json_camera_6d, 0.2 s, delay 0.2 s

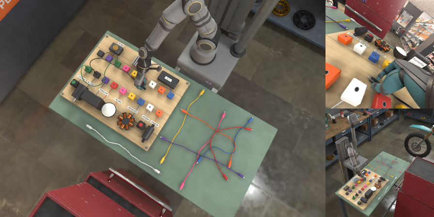R -108 -116 1210, 15 37 92, -66 73 -18, 2, tips 13 27 104, 14 46 105, 5 37 56. Base. Camera 1159, 0 -24 -97
{"arm": {"position": [-0.108, -0.116, 1.210], "rotation": [0.740, 0.573, -0.352, -0.655, 0.733, -0.185], "gripper": 0.002, "thumb": [0.013, 0.027, 0.104], "index": [0.014, 0.046, 0.105], "middle": [0.005, 0.037, 0.056]}, "base": [0.000, 0.000, 0.000]}

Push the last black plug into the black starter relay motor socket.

{"arm": {"position": [-0.119, -0.105, 1.205], "rotation": [0.740, 0.573, -0.353, -0.655, 0.732, -0.186], "gripper": 0.000, "thumb": [0.015, 0.046, 0.097], "index": [0.017, 0.028, 0.097], "middle": [0.005, 0.037, 0.054]}, "base": [0.000, 0.000, 0.000]}
